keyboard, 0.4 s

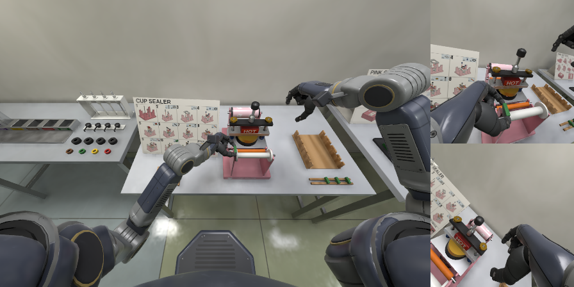R 268 317 394, -7 97 24, -25 -25 93, 38, tips 15 10 124, 15 83 125, 6 44 74, -10 40 66, -21 39 60. L 70 456 325, 77 63 2, 1 2 -100, 16, tips 15 -26 124, 15 -69 126, 7 -45 65, -10 -43 57, -21 -41 52. Base. Head 0 52. Camera 1413, 0 79 61, 100 0 0

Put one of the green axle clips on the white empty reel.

R> x1 L> a4 f7 i2 q1 x15
